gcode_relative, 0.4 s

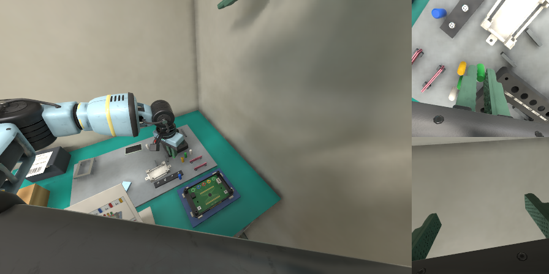R 632 54 1461, 76 56 -33, -17 -33 -93, 110. L 473 202 942, 0 0 -100, 38 93 0, 11. Base. Camera 127 11 1418, 69 9 -71, 14 -99 0

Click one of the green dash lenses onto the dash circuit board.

T2 G91 G1 X-30.6 Y-27.9 Z24.8 A-0.2 B0.3 C-7.6 S0.0
